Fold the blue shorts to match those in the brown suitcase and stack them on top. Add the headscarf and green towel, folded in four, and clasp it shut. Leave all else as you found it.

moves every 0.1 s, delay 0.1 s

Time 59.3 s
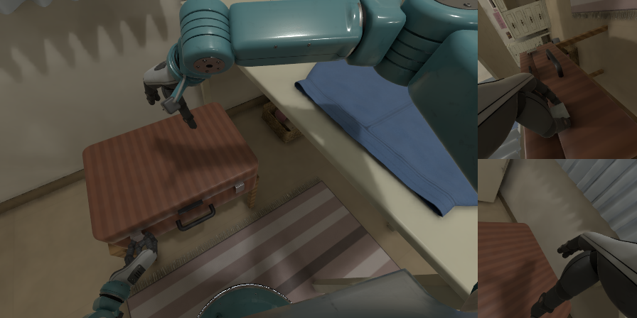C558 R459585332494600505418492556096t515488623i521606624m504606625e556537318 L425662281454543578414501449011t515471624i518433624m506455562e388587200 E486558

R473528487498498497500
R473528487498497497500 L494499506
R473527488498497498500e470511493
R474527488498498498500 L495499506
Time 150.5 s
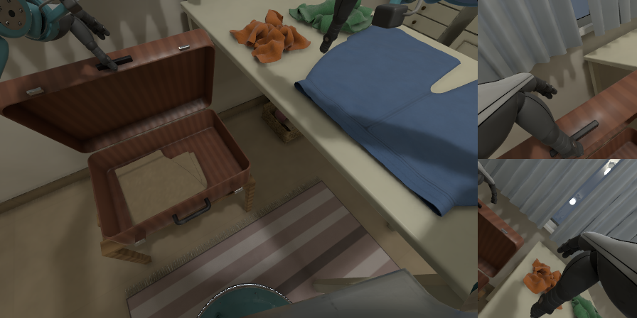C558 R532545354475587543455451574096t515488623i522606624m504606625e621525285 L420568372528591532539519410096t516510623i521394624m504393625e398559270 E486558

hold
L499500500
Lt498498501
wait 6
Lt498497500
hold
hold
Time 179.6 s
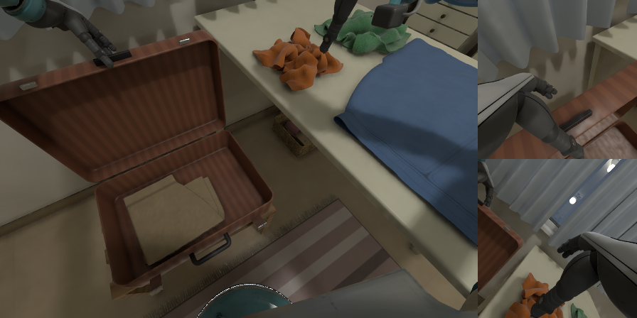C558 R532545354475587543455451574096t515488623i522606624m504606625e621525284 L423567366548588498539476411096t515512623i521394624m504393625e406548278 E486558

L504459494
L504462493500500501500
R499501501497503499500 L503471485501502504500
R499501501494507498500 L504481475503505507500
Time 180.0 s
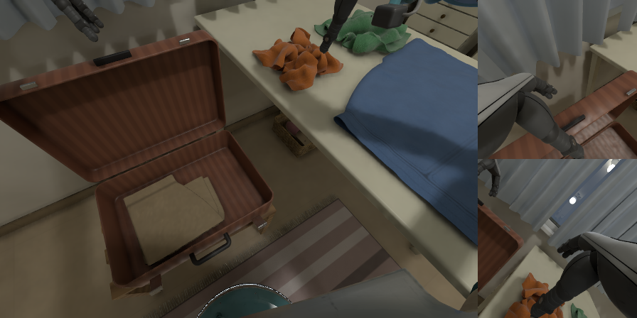C558 R532545354476588542456452576096t515488623i522606624m504606625e621524285 L424551362546589498539478410096t515512623i521394624m504393625e405541278 E486558

R498501502492509497500 L503490469504507510500
R499501502491510497500 L504493466504508512500
R499501502490510497500 L505494465504508512500e479506484
R499501502490510497500 L503494465504508511500
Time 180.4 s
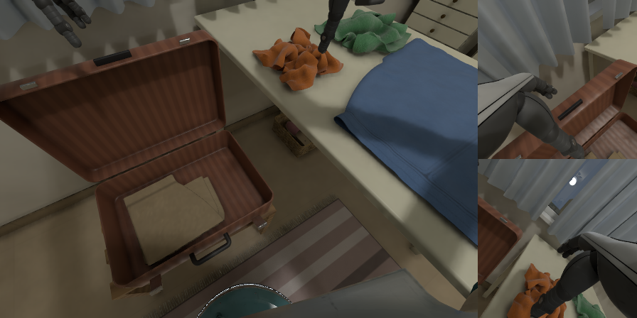C558 R532546355484593534464463586096t515488623i522606624m504606625e617521289 L425548350532595500533489406096t515512623i521394624m504393625e399544274 E486558

R498502502491510497500 L498497469503508511500
R498502503491510497500 L494500473503509512500
R499502503490510497500 L491501476504509512500
R499502503490510497500 L489502477504508512500
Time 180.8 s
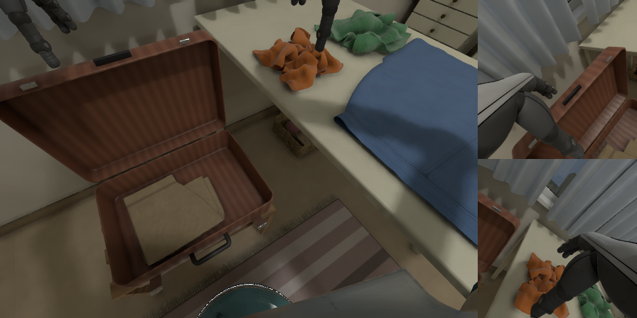C558 R532546355492597522477477594096t515488623i522606624m504606625e611516294 L424547337515599504522500403096t515512623i521394624m504393625e391546267 E486558

R499502503491510497500 L488502477504508512500
R499502502492509497500 L489501479503507511500
R499501501495506498500 L493501487502505507500
R500500501498502499500 L498500495500502502500
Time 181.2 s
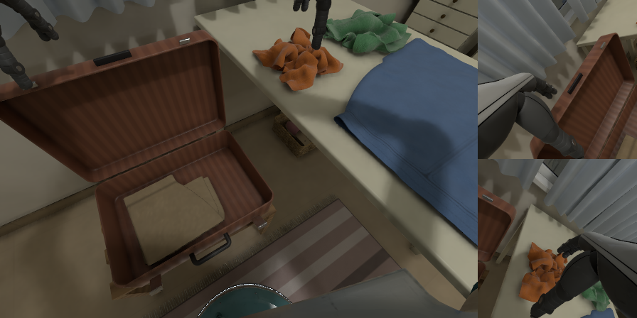C558 R532547356499600509490491599096t515488623i522606624m504606625e603511299 L418547328499600509511509401096t515512623i521394624m504393625e383548258 E486558

Re498495499
hold
hold
hold
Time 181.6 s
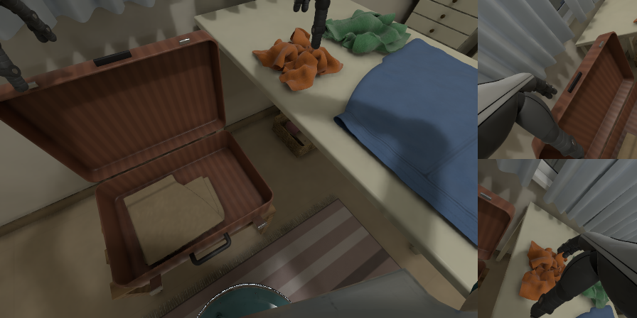C558 R532547356499600509490491599096t515488623i522606624m504606625e603510299 L418548328499600508510508401096t515512623i521394624m504393625e383548258 E486558

hold
B495499501
B485497503
B474494506
B463491509
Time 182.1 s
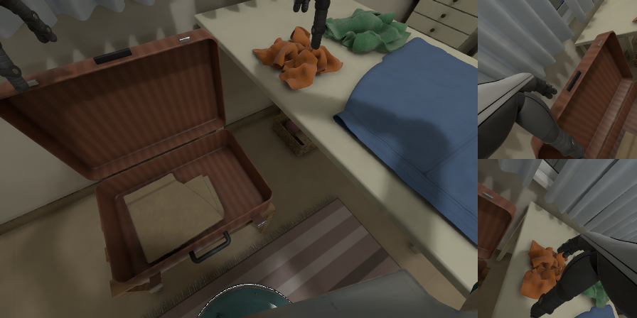C558 R532548356499600508490492599096t515488623i522606624m504606625e603510297 L418548328499600508510508401096t515512623i521394624m504393625e384548256 E486558

R500500499 B454489511
B447487512
B442486513
L500500500 B439485514
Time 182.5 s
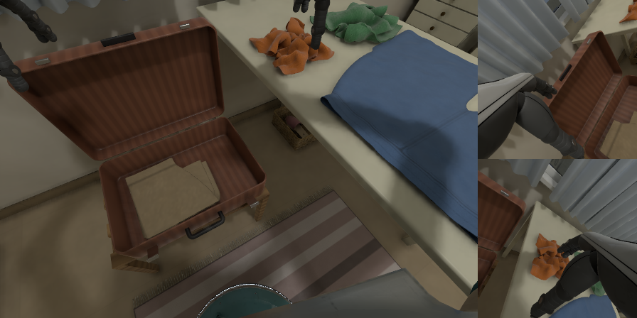C558 R532548356499600509490491599096t515488623i522606624m504606625e603510299 L418548328499600508510508401096t515512623i521394624m504393625e383548258 E486558

B438485514
B439486514
B443486514
B448487513
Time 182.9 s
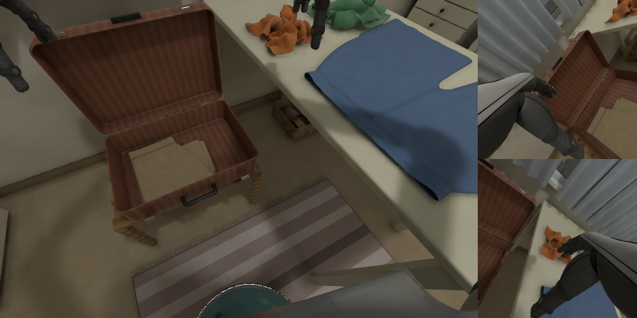C558 R532548356499600509490491599096t515488623i522606624m504606625e602510299 L418548328499600508510508401096t515512623i521394624m504393625e383548258 E486558

B454489511
B463491508
B473494506
B484496504
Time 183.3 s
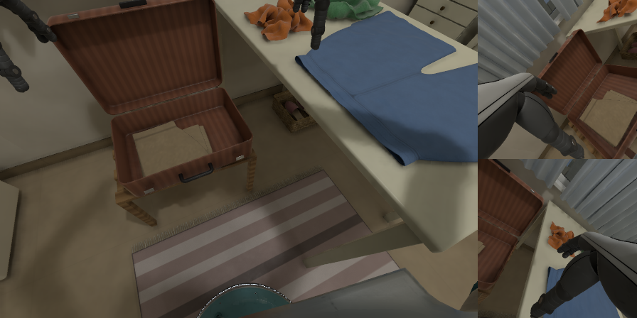C558 R532547356499600509490491599096t515488623i522606624m504606625e602510299 L418548328499600509510509401096t515512623i521394624m504393625e383548258 E486558

B494498502
B497494502
B495484504
B490473507
